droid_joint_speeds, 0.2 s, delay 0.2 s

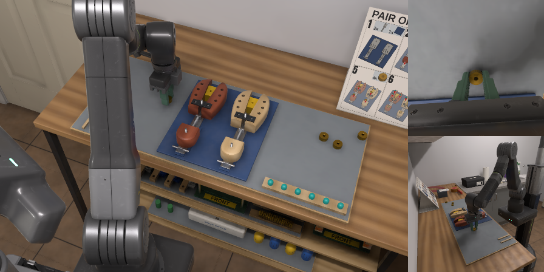R joints -16 43 85 0 53 -68, 569 81 32, -1 0 -100, 100 -9 -1, 22. Torso joints 453. Base. Camera -282 -285 993, 60 18 -78, 28 -96 0

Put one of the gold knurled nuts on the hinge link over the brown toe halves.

[0.23, -0.29, 0.02, -0.01, 0.26, -1.96, 1.00, 0.000, 0.000, 0.000, 0.00]
